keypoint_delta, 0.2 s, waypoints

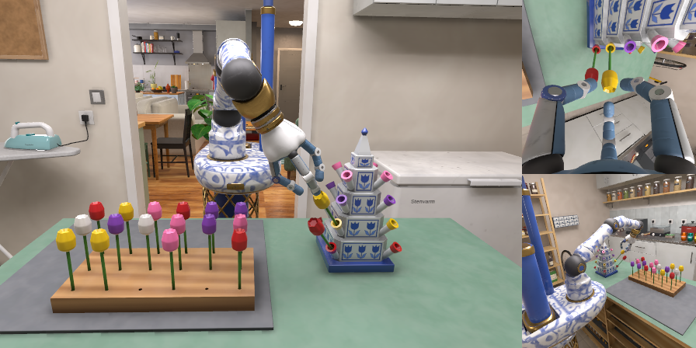R 105 211 641, 56 82 10, 78 -49 -38, 39, tips 0 -28 146, 24 13 146, -24 13 146. Base. Camera 452, 0 28 96, 100 -1 0

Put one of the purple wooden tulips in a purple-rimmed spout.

R468493503490507495499504493t500499500i502502500m497502500 B500500500
